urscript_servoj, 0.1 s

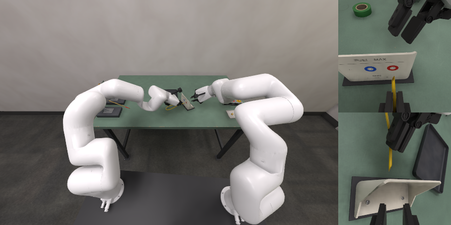R joints 28 31 -26 98 71 53 -166, 692 -147 106, 27 64 -72, 70 39 60, 20. L joints -9 40 45 104 42 9 -85, 655 -29 86, 33 -69 -64, -90 -44 1, 3. Camera -23 6 705, 67 5 -74, 7 -100 0
servoj([0.4819, 0.5398, -0.4474, 1.7084, 1.2340, 0.9291, -2.8914]) # right
rq_move(198) # right
servoj([-0.1573, 0.7048, 0.7831, 1.8100, 0.7326, 0.1590, -1.4808]) # left
rq_move(245) # left

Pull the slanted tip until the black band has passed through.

servoj([0.4831, 0.5410, -0.4473, 1.7112, 1.2357, 0.9243, -2.8925]) # right
servoj([-0.1462, 0.7142, 0.7752, 1.7927, 0.7262, 0.1631, -1.4749]) # left
rq_move(255) # left
